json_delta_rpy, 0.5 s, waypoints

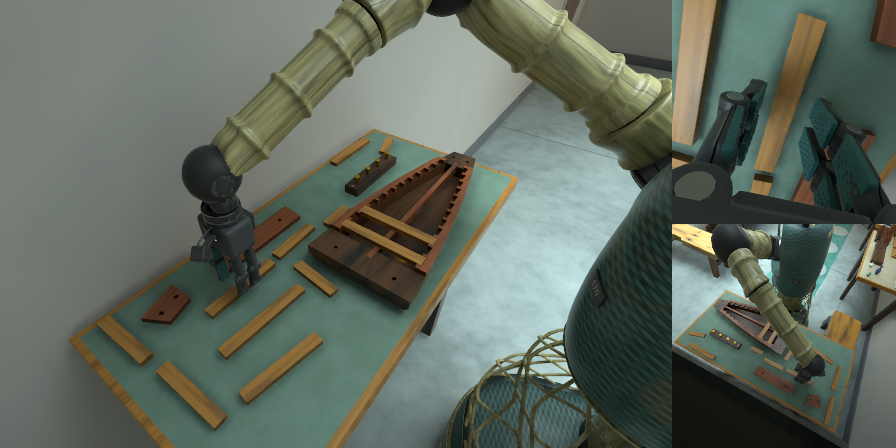R 805 82 45, 1 1 -100, 94 -35 1, 42. Base. Camera 492 467 587, 22 -71 -67, -96 -29 0

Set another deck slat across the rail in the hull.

{"arm": {"position": {"x": 0.4, "y": -0.4, "z": -21.5}}, "base": {"forward": 0.1, "left": 0.0, "turn_left": 0.0}}
